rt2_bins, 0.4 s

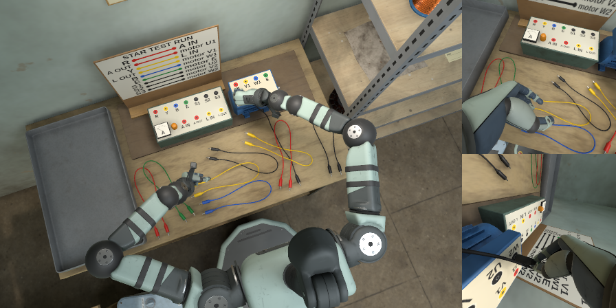R 689 -66 1011, 74 1 -67, -1 100 1, 0, tips 7 38 102, 16 39 104, 6 38 53, -8 36 47. L 424 151 1012, -7 -76 -65, -57 -51 65, 17, tips 12 -19 105, 13 -60 105, 6 -37 63, -9 -34 56. Base. Camera 180 129 2268, 23 -7 -97, -32 -95 0

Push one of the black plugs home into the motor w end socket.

0 127 127 127 128 128 128 255 128 128 128 128 128 128 128 128 128 128 128 128 128 128 128 128 128 128 200 128 128 128 128 128 128 128 128 128 128 128 128 128 128 128
